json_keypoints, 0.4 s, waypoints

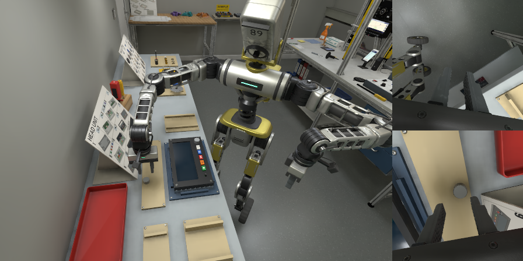R 558 -244 937, -1 0 -100, 64 -77 -1, 40. L 379 290 1032, 0 0 -100, 98 -20 0, 21. Base. Camera 962 191 1645, -68 -35 -64, -50 87 5
{"right": {"points": [558.7, -244.6, 1057.2, 538.6, -221.3, 937.4, 577.3, -267.3, 937.1]}, "left": {"points": [379.2, 290.1, 1152.5, 399.3, 286.3, 1032.4, 359.1, 294.3, 1032.5]}, "base": [0.0, 0.0, 0.000]}

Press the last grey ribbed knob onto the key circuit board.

{"right": {"points": [563.6, -246.9, 1040.9, 544.4, -224.1, 920.8, 583.2, -270.0, 920.9]}, "base": [0.0, -0.1, 0.000]}
